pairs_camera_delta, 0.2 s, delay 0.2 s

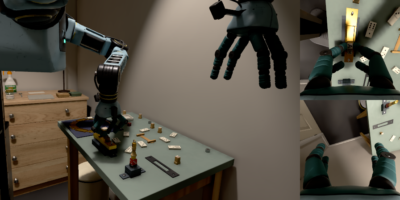R 184 -46 404, -6 98 20, -34 -21 92, 112, tips 19 -66 131, 19 66 131, -19 66 131, -19 -66 131. L -153 123 742, -10 92 38, 76 -17 62, 8, tips 20 12 131, 19 -12 133, -19 -20 109, -19 20 109. Base. Camera 343, 6 -98 -20

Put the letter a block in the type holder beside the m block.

R: rotation rx=-0.1 ry=+0.0 rz=+0.0 index index_x=+0 index_y=+0 index_z=+0 | L: position x=-1 y=+3 z=-2 rotation rx=-3.6 ry=+4.7 rz=+4.0 grip=-8 thumb thumb_x=+0 thumb_y=-8 thumb_z=-3 index index_x=+0 index_y=+15 index_z=-7 middle middle_x=+0 middle_y=+0 middle_z=+1 ring ring_x=+0 ring_y=+0 ring_z=+0 | base forward=+0 left=+0 turn_left=+0.0
